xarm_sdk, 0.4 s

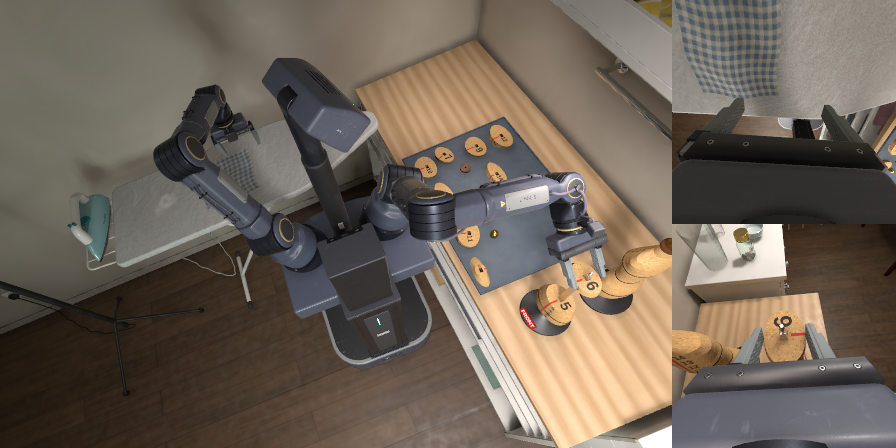R -362 -486 330, -76 -1 -64, -2 100 0, 59. L 442 222 302, 0 0 -100, 0 -100 0, 110. Base. Camera -507 -2 1260, 48 1 -87, -31 -93 -19
right.set_servo_cartesian([-362.4, -485.5, 329.6, 179.7, -49.9, -178.5])
right.set_gripper_position(456)
left.set_servo_cartesian([442.1, 221.6, 301.7, -180.0, 0.1, 0.0])
left.set_gripper_position(850)
base.move(0.0, 0.0, 0.0)

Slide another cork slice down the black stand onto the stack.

right.set_servo_cartesian([-363.4, -486.0, 233.7, 179.8, -49.9, -178.6])
right.set_gripper_position(415)
left.set_servo_cartesian([441.5, 221.5, 301.7, -180.0, 0.0, 0.0])
